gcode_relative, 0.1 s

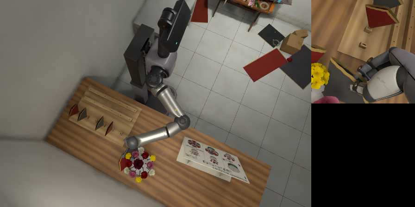R 95 -557 213, 36 -31 -88, -83 32 -45, 4, tips 13 28 104, 18 46 105, 4 43 105, -10 41 102. Base. Camera 231 -488 1427, -9 21 -97, 90 44 1

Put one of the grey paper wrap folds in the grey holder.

G91 G1 X0.0 Y0.0 Z0.0 A0.0 B0.0 C0.0 S0.0
